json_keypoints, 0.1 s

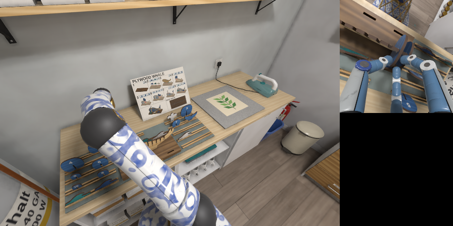R 478 119 148, -41 0 -91, 2 100 -1, 19, tips 0 -18 147, 15 9 147, -14 9 146. Base. Camera 13 110 731, 64 -36 -68, -50 -87 0
{"arm": {"points": [528.0, 119.2, 257.5, 478.0, 99.9, 148.4, 478.9, 138.6, 148.0], "thumb": [0.0, -17.6, 146.7], "index": [15.2, 8.9, 146.6], "middle": [-14.4, 8.8, 146.5]}, "base": [0.0, 0.0, 0.000]}

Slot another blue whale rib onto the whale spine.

{"arm": {"points": [531.5, 92.4, 277.2, 483.8, 69.4, 167.0, 489.0, 115.3, 164.9], "thumb": [0.0, -20.7, 146.8], "index": [17.8, 10.4, 146.8], "middle": [-17.6, 10.1, 146.8]}}
